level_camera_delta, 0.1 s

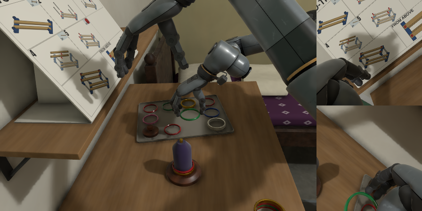R 56 470 703, -1 100 0, -99 -1 13, 66, tips 16 3 124, 27 84 124, 6 87 125, -15 79 121. L -30 186 459, 0 100 0, 99 0 -16, 96, tips 17 13 122, 29 -106 123, 6 -107 125, -18 -107 121. Camera 617, -6 53 85, 99 11 0

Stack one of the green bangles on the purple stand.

R486483450499481500485t501502500i500497500m500500500r500500500 L500500500
